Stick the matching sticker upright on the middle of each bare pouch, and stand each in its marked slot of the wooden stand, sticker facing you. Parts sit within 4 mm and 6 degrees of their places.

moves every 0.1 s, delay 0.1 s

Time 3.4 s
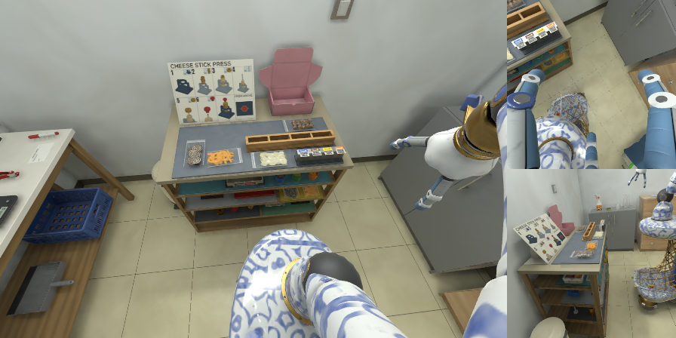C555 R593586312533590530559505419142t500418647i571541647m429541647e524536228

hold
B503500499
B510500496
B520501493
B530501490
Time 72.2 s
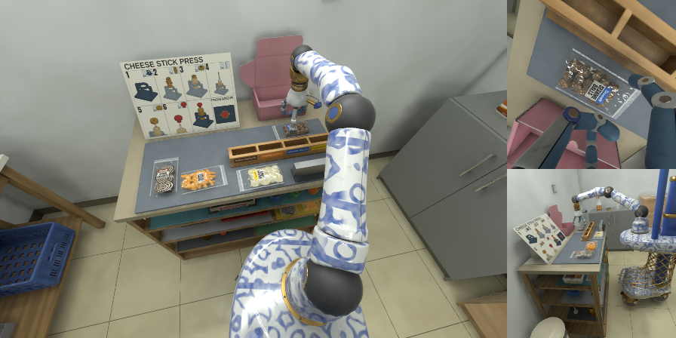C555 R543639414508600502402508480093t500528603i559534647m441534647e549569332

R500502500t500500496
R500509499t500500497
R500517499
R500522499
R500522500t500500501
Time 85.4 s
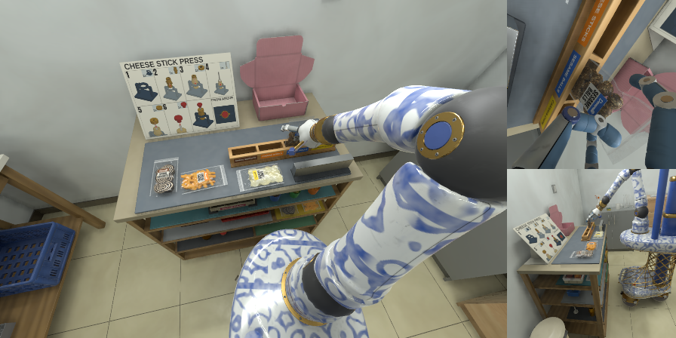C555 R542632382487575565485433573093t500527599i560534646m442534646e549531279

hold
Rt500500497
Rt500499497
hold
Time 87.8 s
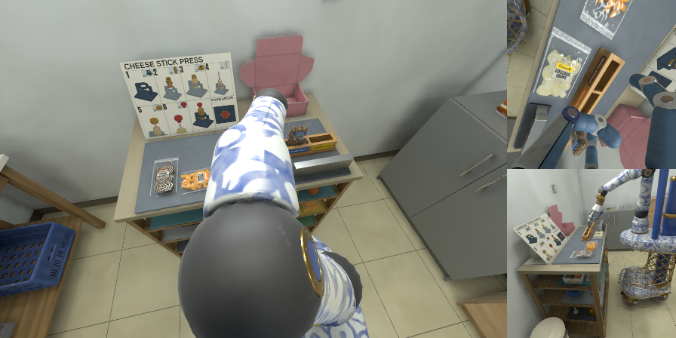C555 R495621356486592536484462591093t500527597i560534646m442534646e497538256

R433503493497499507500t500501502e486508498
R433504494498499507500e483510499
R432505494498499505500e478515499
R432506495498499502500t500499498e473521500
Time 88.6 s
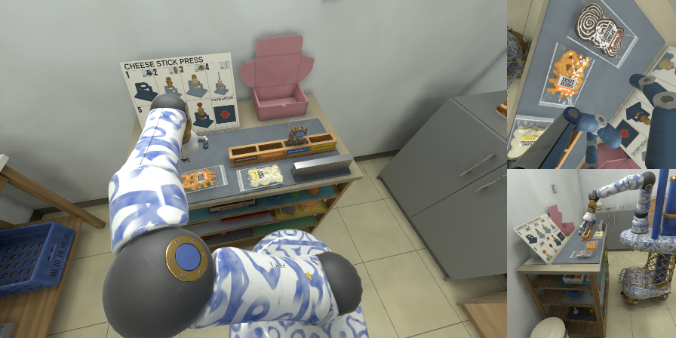C555 R436627351485596526484472595093t500527597i560534646m442534646e472559258

R441524495494501491500
R452528496495501493500
R468526497496500496500t500500501
R482523499
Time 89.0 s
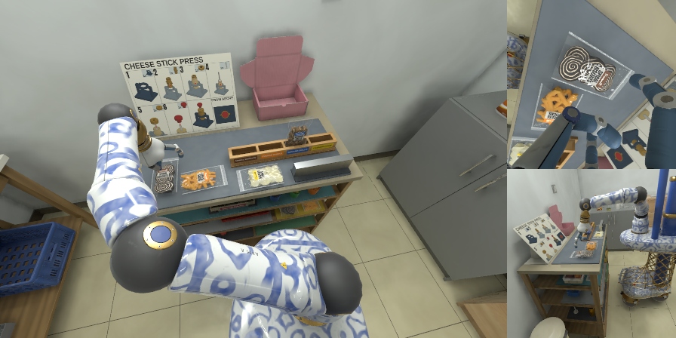C555 R417638349498598518483482597093t500527597i560534646m442534646e462575268

R492514499t500501501
R497505499500500501500t500501501
Rt500501502
hold
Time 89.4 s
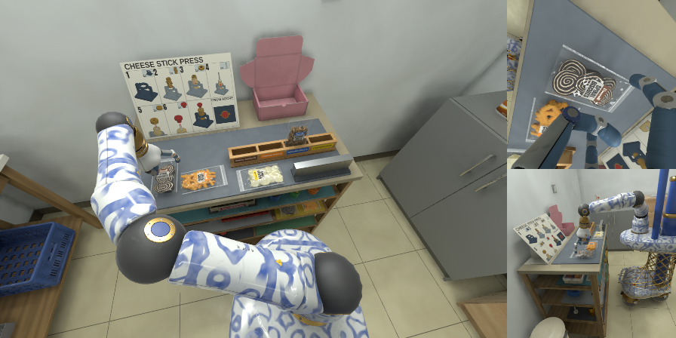C555 R415642349497598517483483597093t500528599i560534646m442534646e461577269

Rt500499498
hold
R500502501
R499510501500499500500
R498518502
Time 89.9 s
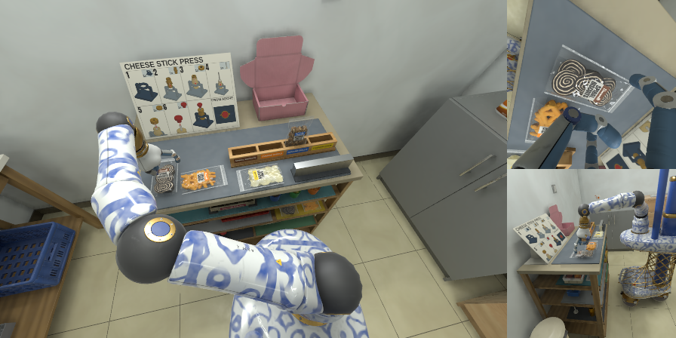C555 R415643349497598517482482597093t500527597i560534646m442534646e460578269

R498522502
R499521501
R500518500t500500501
R500514500500499500500
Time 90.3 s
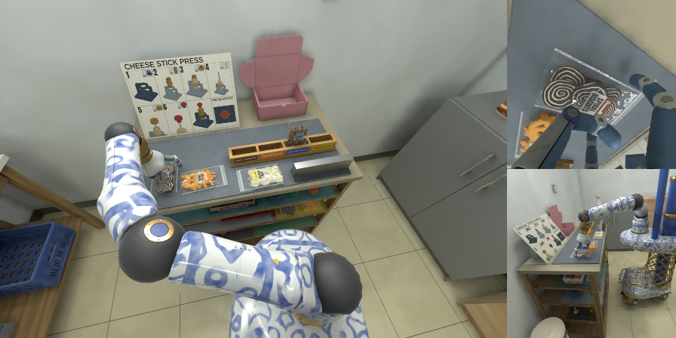C555 R414652349497598517482483597093t500527597i560534646m442534646e459581269

R500508500t500501501
Rt500501501
Rt500501502
hold
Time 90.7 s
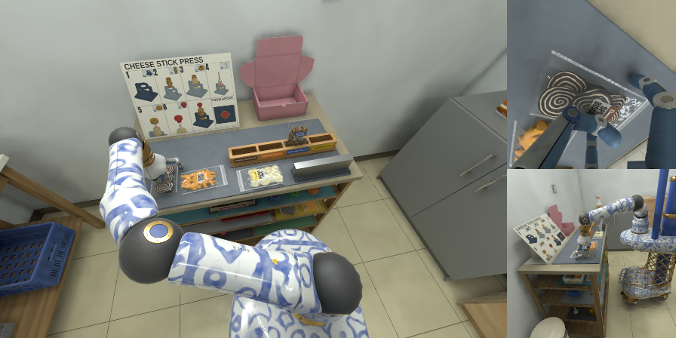C555 R414654349497598517481483597093t500528599i560534646m442534646e458582269

Rt500499499i489494501m511493501
Rt500499498i484491502m516490502
Rt500499497i484491501m516491501
Ri484491500m513493499
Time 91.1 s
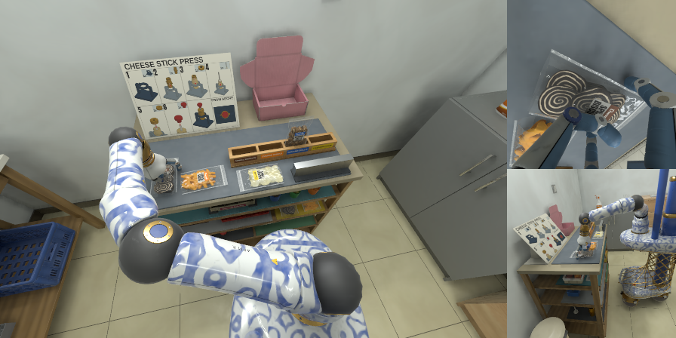C555 R414654350497598517481482597076t500527598i550529647m454526648e459582269

Ri484491500
Ri485491499m505497499
Rt500500501i485490498
Ri485490498
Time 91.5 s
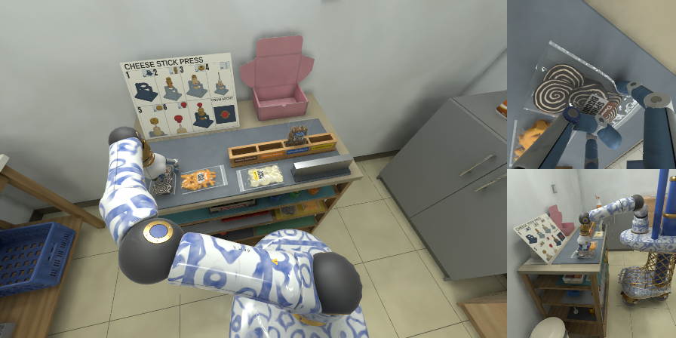C555 R414654350496598517481482597063t500527597i540523647m461522647e459582269

Rt500500502i485490497
Ri487491497
Rt500501502i491494498
Ri498499500
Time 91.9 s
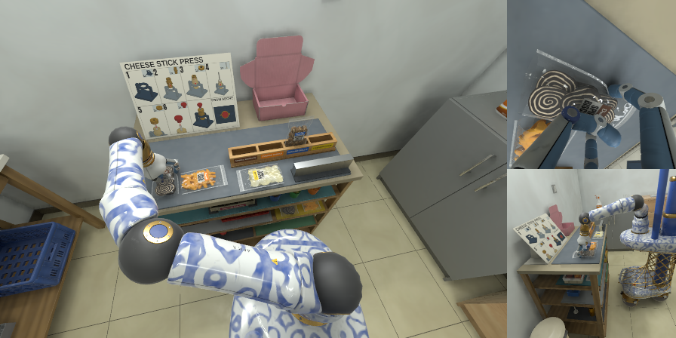C555 R414654349496598517481482597055t500527599i530516645m460522647e459582269

Rt500501502i506505501
Rt500501502i513510502
Rt500500503i514512502
Rt500500502i514512501
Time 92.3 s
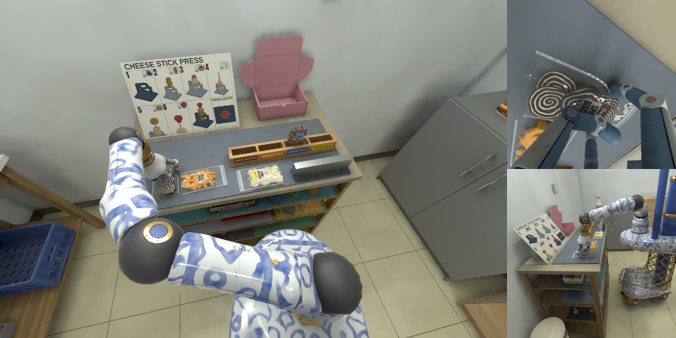C555 R414654349496598517481482597061t500528602i537522646m461522647e458582269

Ri513511500
Ri509506500
Ri501498501
Ri491490501m501500500
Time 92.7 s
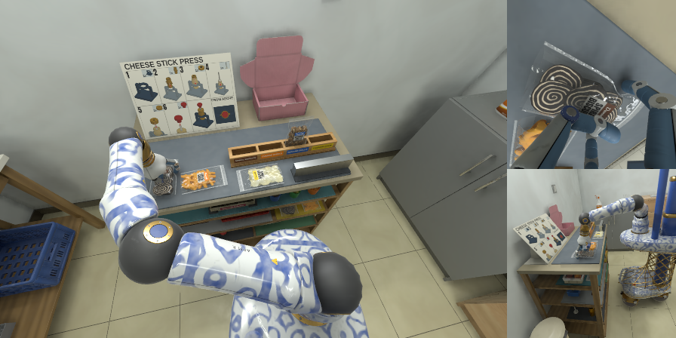C555 R414654349497598517481482597070t500528603i548531647m462522647e458582269

Ri487487500
Ri487486499
R501501500i487486498
Ri487487497
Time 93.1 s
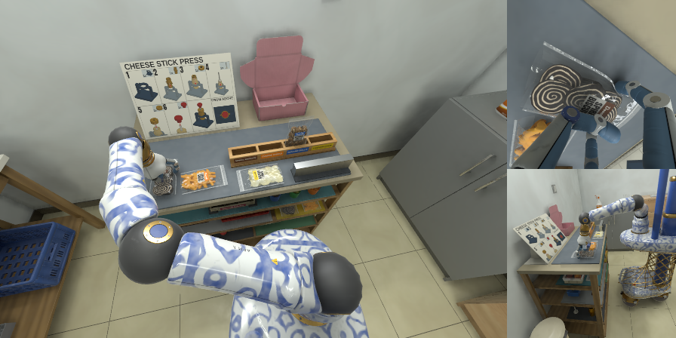C555 R414654350496598517482482597062t500528603i539521647m462522647e459582269

Ri487489497
Ri489494497
Ri494501499
Ri500509501
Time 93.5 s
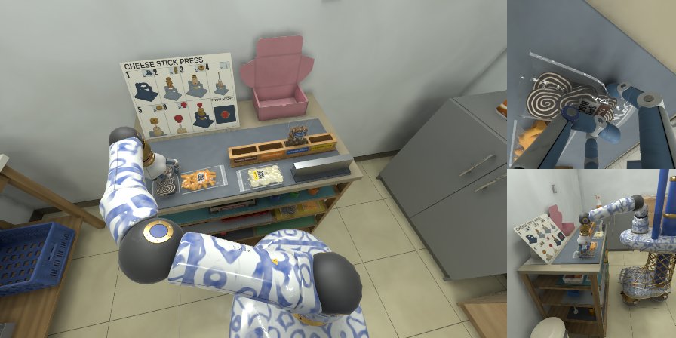C555 R414654350496598517481482597055t500528603i531514645m462522647e459582269

Ri507516502
Ri509519502
Ri511517501
Ri514511500
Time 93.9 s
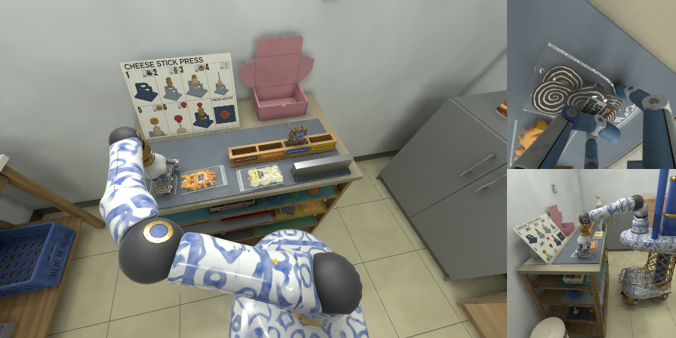C555 R414654350497598517481483597065t500528603i538531647m462522647e459582269

Ri510498500
Ri500490500m502500500
Ri493488500m501500500
Ri489489500
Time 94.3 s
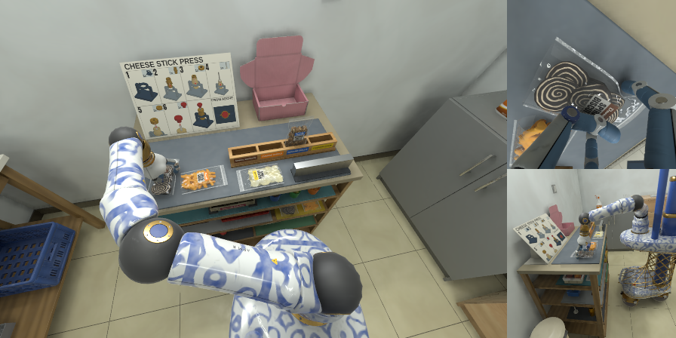C555 R414654350497598517481482597067t500528603i544528647m462522647e458582269

Ri487487499
Ri487486498
Ri488486497
Ri489489497
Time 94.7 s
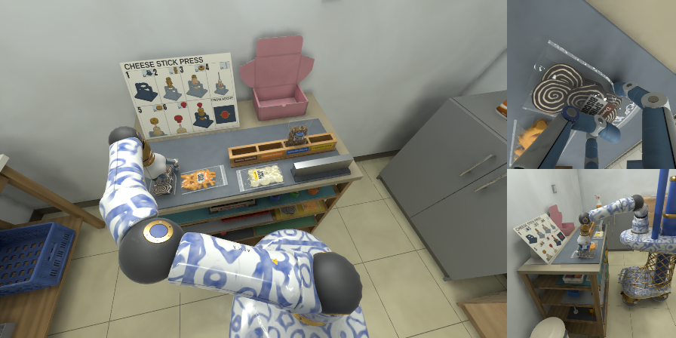C555 R414654350496598517482482597058t500528603i535517646m462522647e459582269

Ri493495499
Ri499504501
Ri505512503
Ri509518502
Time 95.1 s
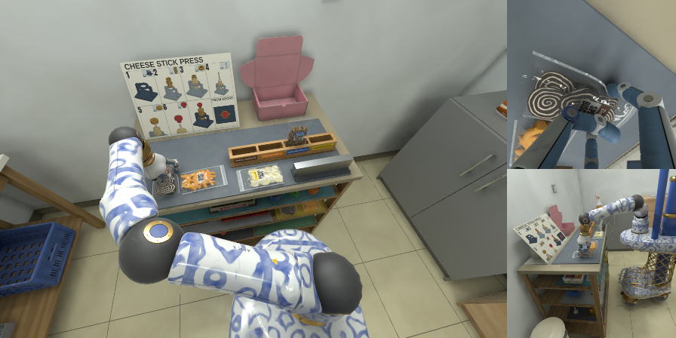C555 R414654350496598517481482597055t500528603i531514645m462522647e459582269

Ri509520501
Ri510519500
Ri511511500
Ri503496500
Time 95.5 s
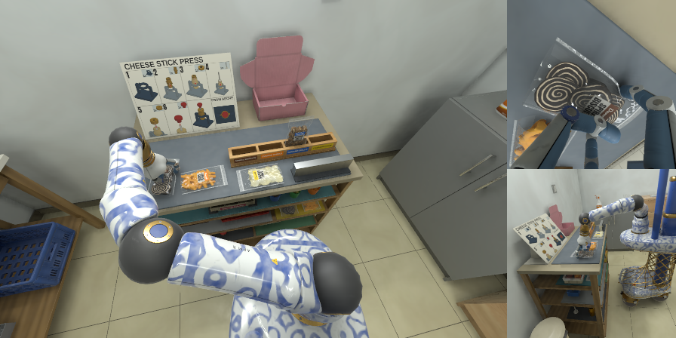C555 R414654350497598517481483597069t500528603i542536647m462522647e458582269

Ri497488500m502499500
Ri493487500
Ri492487500
Ri511507500m484509500
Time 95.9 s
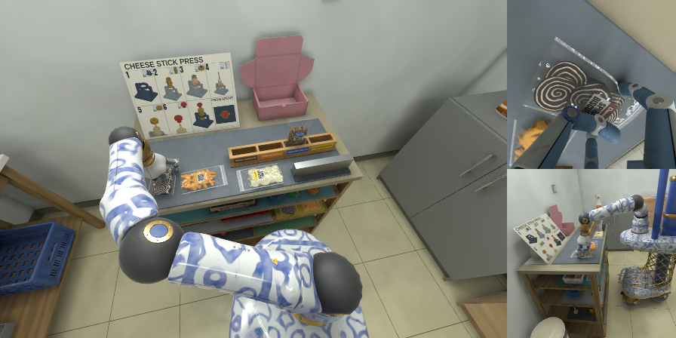C555 R414654350497598517481482597064t500528603i541527647m463521647e458582269

Ri514512499m484509500
Ri513515499m484509500
Ri514512497m489507499
Ri508502499
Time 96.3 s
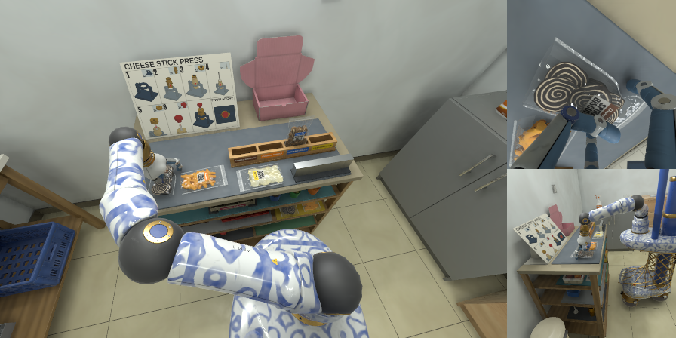C555 R414654350497598517481483597089t500528603i554539646m446531647e459582269

Ri504496500
Ri500494501m498501500
Ri499495501
Rt500500497
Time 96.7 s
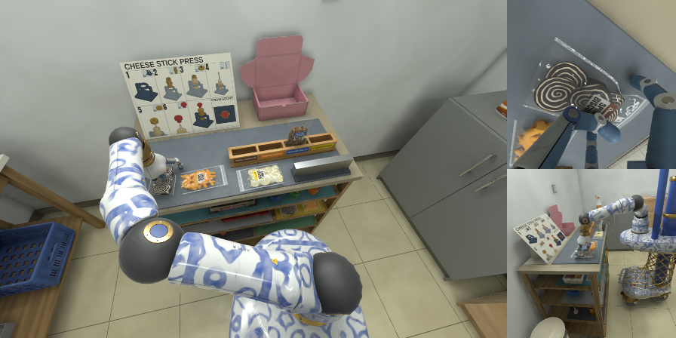C555 R414654350497598517481483597093t500528603i558535646m442534647e458582269

Rt500499497
Rt500499497
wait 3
Rt500501501
hold
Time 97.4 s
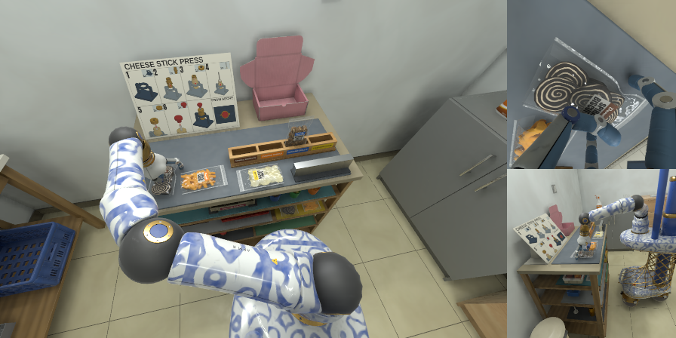C555 R414654350497598517481483597092t500527600i558534646m442534647e458582269

hold
Rt500499498
hold
Rt500499497
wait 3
R499499498500503500500t500500501
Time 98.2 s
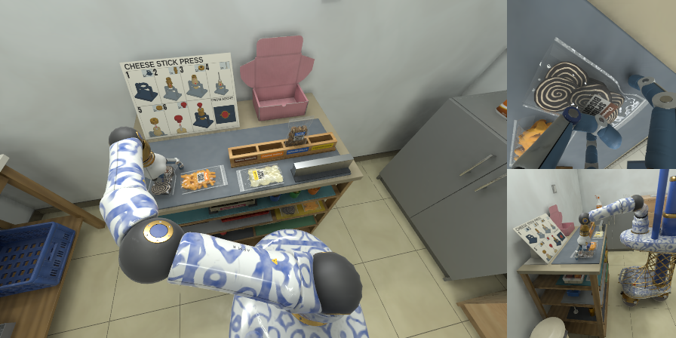C555 R414654350497598517481483597092t500527597i558534646m442534647e458582269

R498498496500506500500
R498498495500507500500t500500502
R498498496500506501500
R499499498500504501500
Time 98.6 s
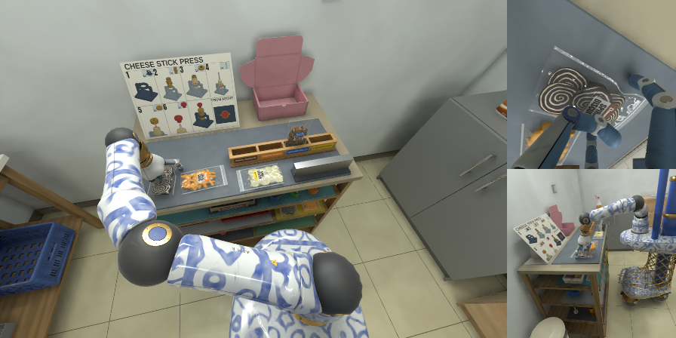C555 R413653348498598517490483598092t500527599i558534646m442534647e458583268

Rt500501502
Rt500501501
Rt500500498
Rt500499497
Ri499499500m502499500
Ri484491501m516491501
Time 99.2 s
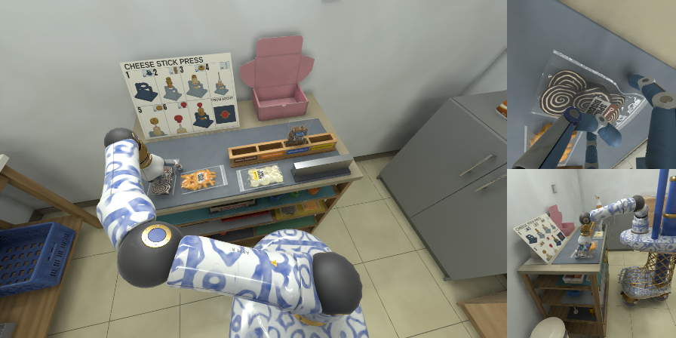C555 R413653348498598517491483598092t500527598i558534646m442534647e458583268

hold
Ri484491501m516491501
Ri490494499m510494499
Rt500500501
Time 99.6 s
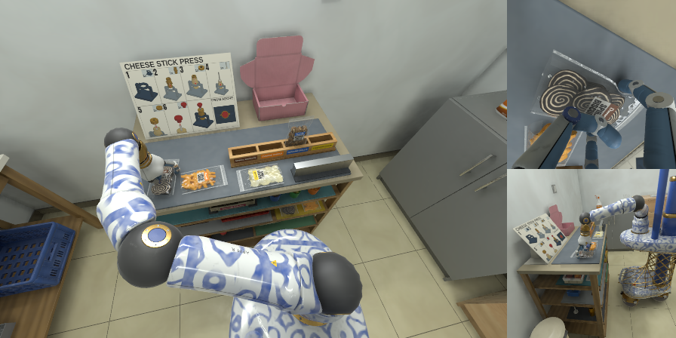C555 R413653348498598517491483598068t500527597i542525648m457525648e458583268

hold
Rt500501502
hold
Rt500501502
Rt500500502
Rt500500502
Rt500500502
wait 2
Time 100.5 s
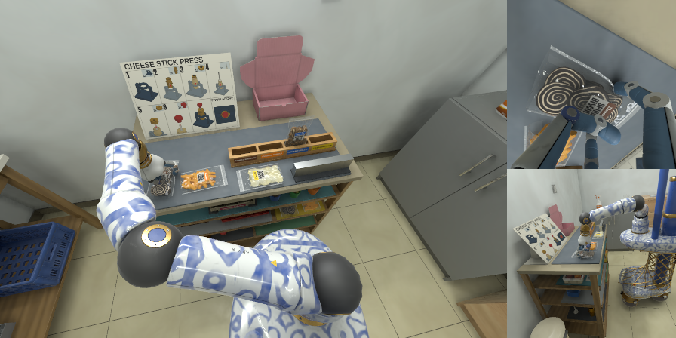C555 R413653348498598517491483598063t500528602i539522646m461522647e458583268

hold
hold
hold
hold
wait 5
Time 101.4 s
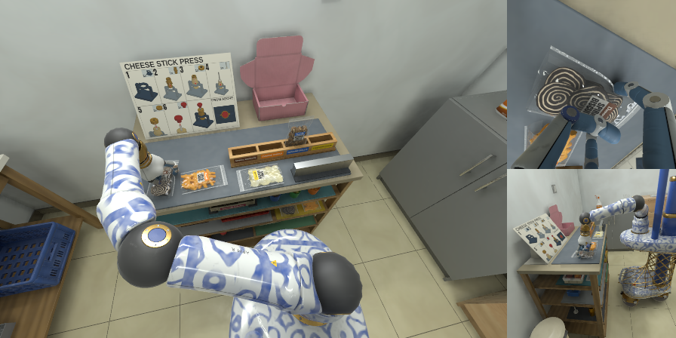C555 R413653348498598517491483598063t500528602i539522646m461522647e458583268

hold
hold
hold
hold
Re504492504
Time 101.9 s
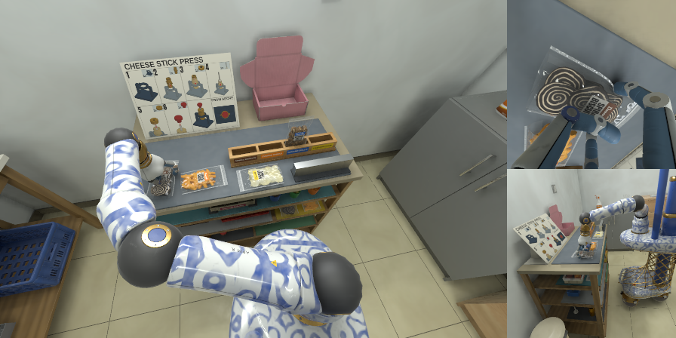C555 R413653348498598517491483598063t500528602i539522646m461522647e458583268

Re507485508
R501500500e509482510
R500496500e509483509
R500486500e507487506
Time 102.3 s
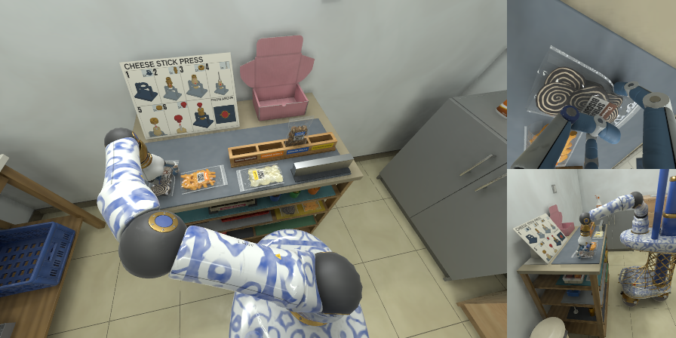C555 R413653348498598517491483598063t500528602i539522646m461522647e462576272

R500474500e506489502
R500463500e506488502
R499454500501500501500e509483500
R500447500504499504500e514475493
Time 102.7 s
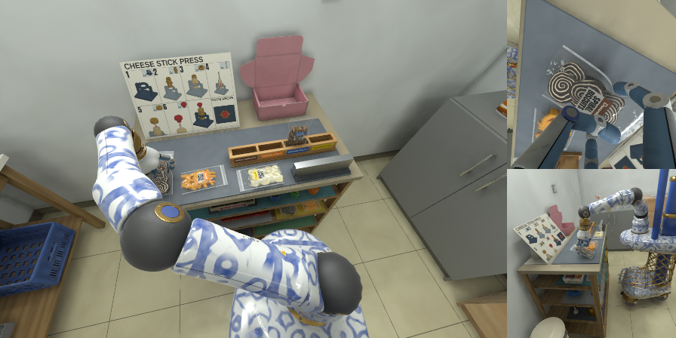C555 R413639348497598518491482598063t500528602i539522646m461522647e465570272

R503446499506498509500
R509448499506497514500
R519454502505497516500
R536468505504497514500
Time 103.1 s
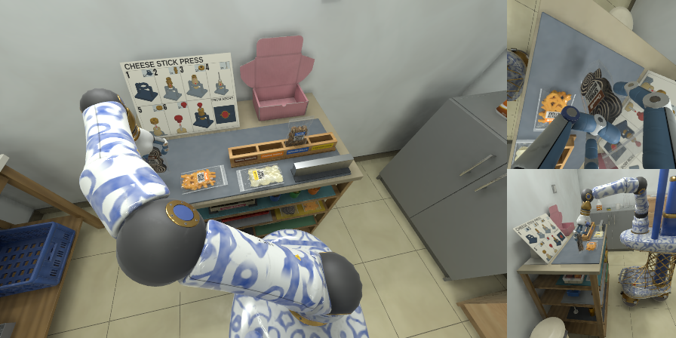C555 R415619348482595525492473596063t500528602i539522646m461522647e472560267

R549482507503497510500
R556491507502498505500
R557495507502498500500
R555498507502499497500
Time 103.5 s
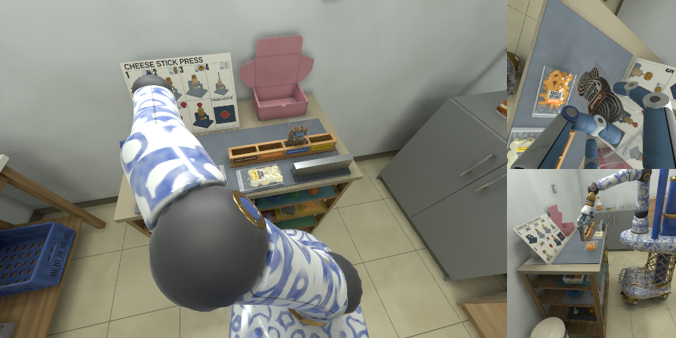C555 R437612351469591529492467594063t500528602i539522646m461522647e493541261

R555498508503499495500e530484499
R554499509505500493500e527487496
R555500509509501491500e524490490
R554501509514502490500
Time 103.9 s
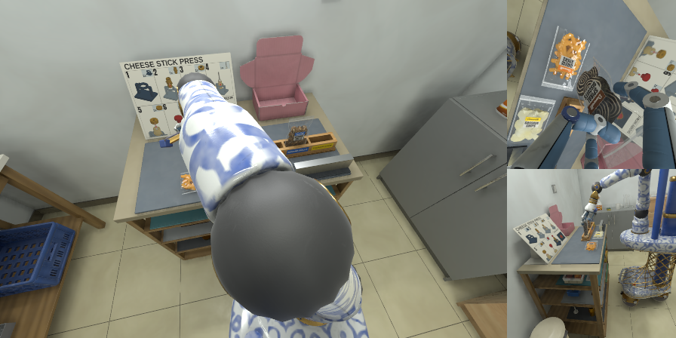C555 R461612355476590536488461591063t500528602i539522646m461522647e505535259

R553502511518502491500e518494478
R552503515520502493500e515496479
R547506518520502495500e511498487
R537509522516501497500
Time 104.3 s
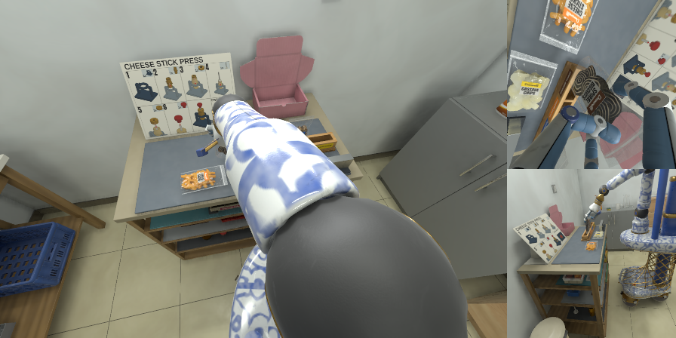C555 R480614360485582555486443581063t500528602i539522646m461522647e512533254

R526510524510501498500
R515509522505501499500
R506507515
R501503508
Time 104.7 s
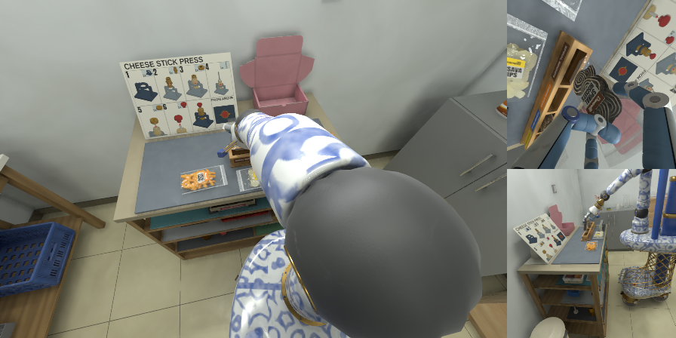C555 R490618370487575565486433573062t500528602i539522646m461522647e515531260

hold
hold
hold
hold
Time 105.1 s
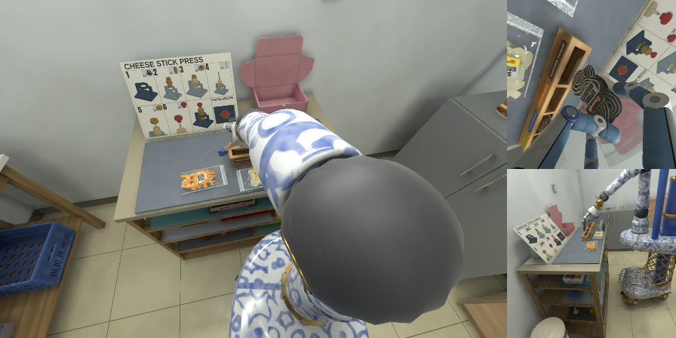C555 R490618371487574566486433573062t500528602i539522646m461522647e515532260

hold
hold
hold
hold
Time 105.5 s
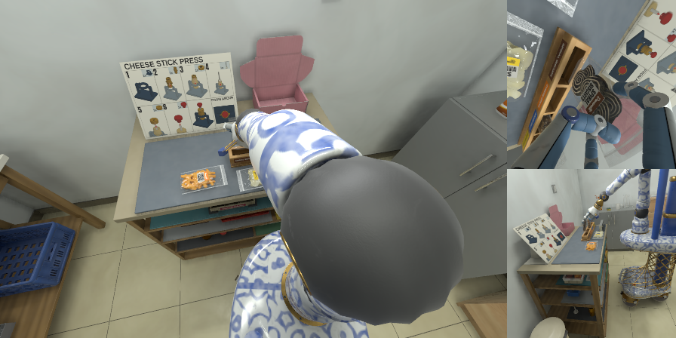C555 R490618371487574566486433573062t500528602i539522646m461522647e514532260

hold
hold
hold
hold
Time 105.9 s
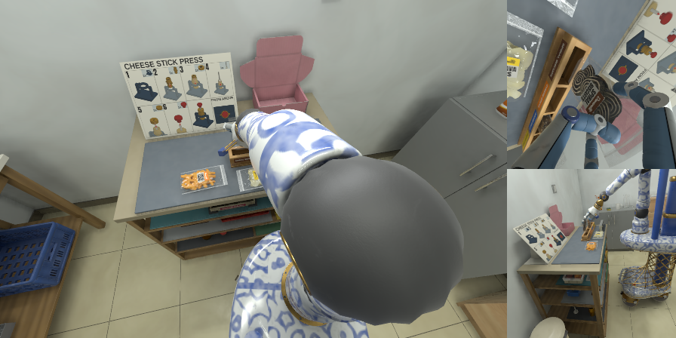C555 R490618371487574566486433573062t500528602i539522646m461522647e514532260

hold
hold
hold
hold
hold
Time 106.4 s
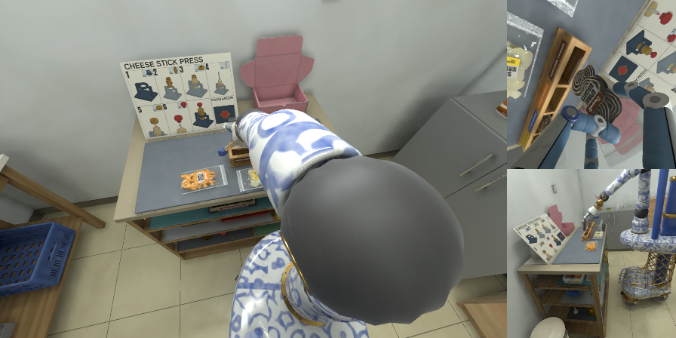C555 R490618371487574566486433573062t500528602i539522646m461522647e514532260

hold
hold
hold
hold
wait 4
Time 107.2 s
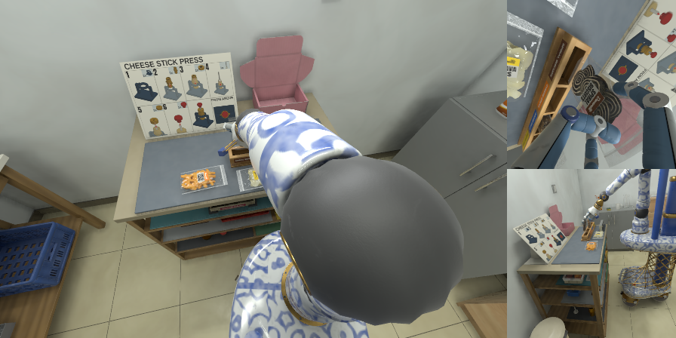C555 R490618371487574566486433573062t500528602i539522646m461522647e514532260

hold
hold
hold
hold
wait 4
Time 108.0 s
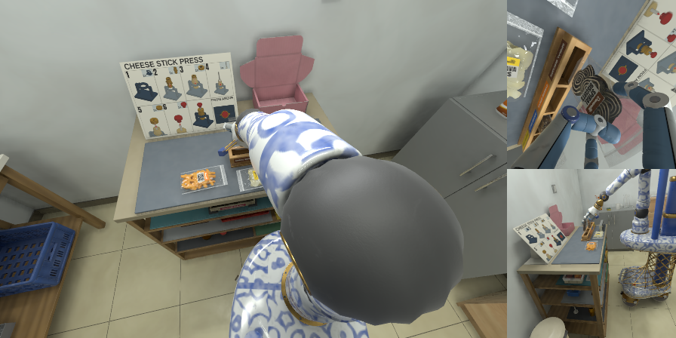C555 R490618371487574566486433573062t500528602i539522646m461522647e514532260

hold
hold
hold
hold
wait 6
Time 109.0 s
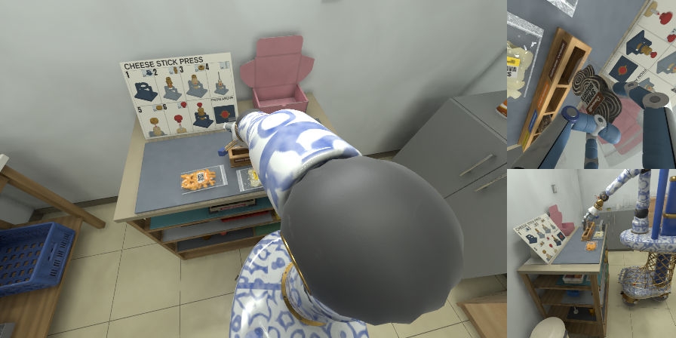C555 R490618371487574566486433573062t500528602i539522646m461522647e514532260

hold
hold
hold
hold
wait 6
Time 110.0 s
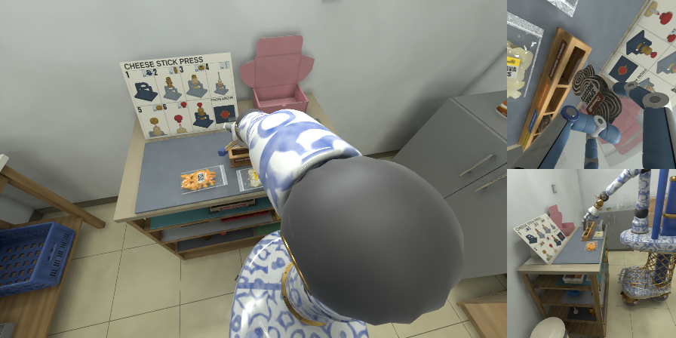C555 R490618371487574566486433573062t500528602i539522646m461522647e514532260

hold
hold
hold
hold
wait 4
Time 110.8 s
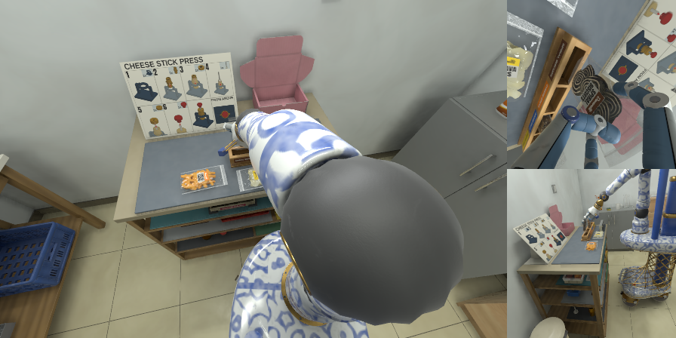C555 R490618371487574566486433573062t500528602i539522646m461522647e514532260

hold
hold
hold
hold
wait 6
